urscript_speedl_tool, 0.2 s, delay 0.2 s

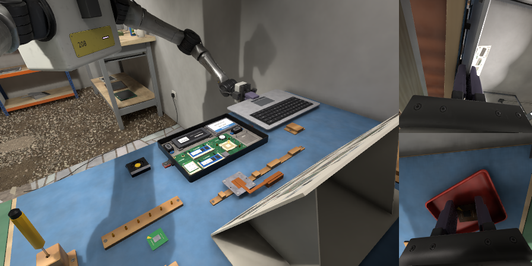R -120 386 -13, 17 97 -20, -77 1 -64, 34. L 219 394 877, 55 0 -83, 0 -100 0, 5. Base. Camera 406, -4 54 84, 100 7 0

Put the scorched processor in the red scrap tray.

speedl(in_tool([0.000, 0.000, 0.000, -0.02, 0.00, 0.04]), a=5) # right
rq_move(120) # right
speedl(in_tool([0.000, 0.000, 0.000, 0.00, 0.00, 0.00]), a=5) # left
rq_move(255) # left
set_base([0.000, 0.000, 0.00])
